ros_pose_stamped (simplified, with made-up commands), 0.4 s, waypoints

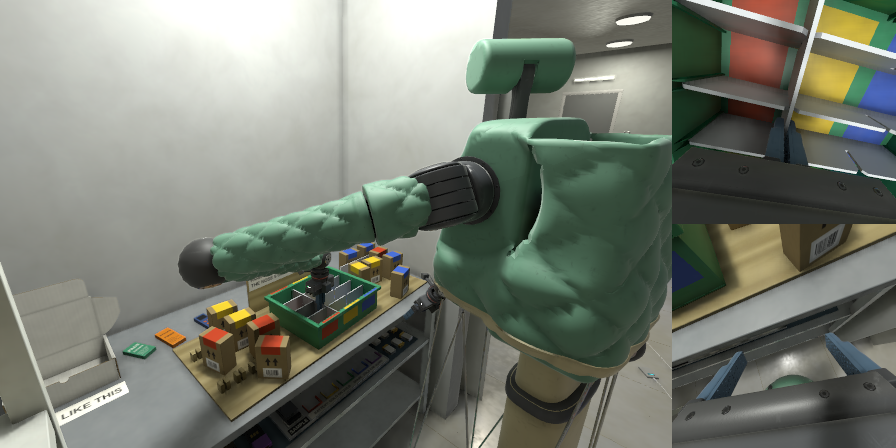R 382 -97 37, 57 0 -82, 0 -100 0, 110. L 579 234 85, 0 0 -100, 22 -98 0, 3. Base. Camera -340 812 769, 78 -55 -31, -58 -81 -1
right_pose: {position: {x: 0.3822, y: -0.0974, z: 0.0374}, orientation: {x: 0.954, y: 0.000, z: 0.300, w: 0.001}}
right_gripper: {position: 0.1100}
left_pose: {position: {x: 0.5793, y: 0.2344, z: 0.0854}, orientation: {x: -0.994, y: -0.109, z: 0.000, w: 0.002}}
left_gripper: {position: 0.0033}
base: {forward: 0.0000, left: 0.0000, turn_left: 0.000}

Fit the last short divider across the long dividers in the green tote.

right_pose: {position: {x: 0.3822, y: -0.0975, z: 0.0375}, orientation: {x: 0.953, y: 0.002, z: 0.302, w: 0.001}}
left_pose: {position: {x: 0.5794, y: 0.2344, z: 0.0853}, orientation: {x: -0.994, y: -0.109, z: -0.003, w: 0.002}}
left_gripper: {position: 0.0183}
base: {forward: 0.0000, left: 0.0001, turn_left: 0.000}
